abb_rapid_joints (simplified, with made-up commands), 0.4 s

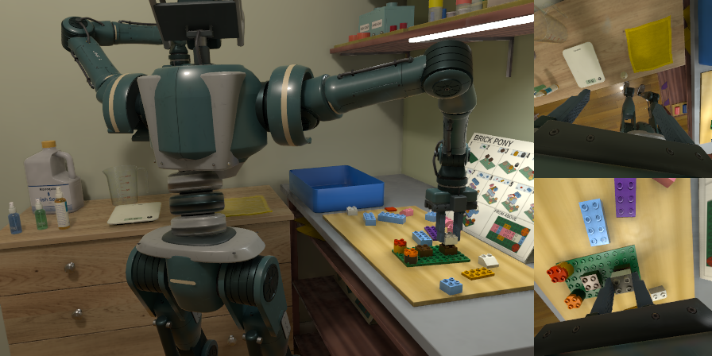R joints 48 112 -89 108 -86 50 -29, 200 -562 63, -1 1 -100, 42 -91 -1, 30. L joints -20 134 40 108 132 -88 41, 380 260 402, 0 0 -100, 0 -100 0, 110. Torso joints 448. Base. Camera -897 -471 465, 92 32 -23, 32 -95 -4
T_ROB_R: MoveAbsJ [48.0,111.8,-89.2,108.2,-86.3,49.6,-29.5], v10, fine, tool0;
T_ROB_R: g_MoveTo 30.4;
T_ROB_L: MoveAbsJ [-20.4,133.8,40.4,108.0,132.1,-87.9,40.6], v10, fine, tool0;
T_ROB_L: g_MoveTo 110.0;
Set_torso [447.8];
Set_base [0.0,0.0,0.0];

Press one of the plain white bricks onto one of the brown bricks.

T_ROB_R: MoveAbsJ [47.7,110.8,-89.9,107.2,-86.4,48.6,-29.6], v20, fine, tool0;
T_ROB_R: g_MoveTo 1.0;
Set_base [-0.1,-0.1,0.0];
